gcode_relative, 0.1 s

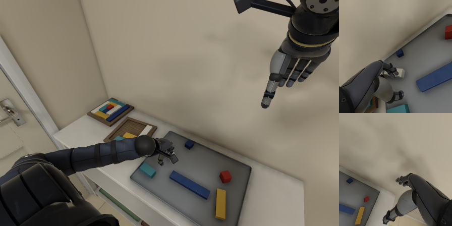R 506 55 1302, 0 0 -100, 100 0 0, 96, tips 15 -12 123, 21 106 124, 4 106 125, -13 107 122, -28 104 102. L 447 324 880, 2 0 -100, -99 -15 -2, 47, tips 15 -16 125, 24 -77 126, 6 -78 126, -10 -40 66, -22 -39 60. Base. Camera 118 52 1492, 62 47 -63, 60 -80 0

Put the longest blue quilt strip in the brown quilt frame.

T2 G91 G1 X-1.2 Y-23.1 Z0.3 A0.2 B0.1 C-0.2 S46.9
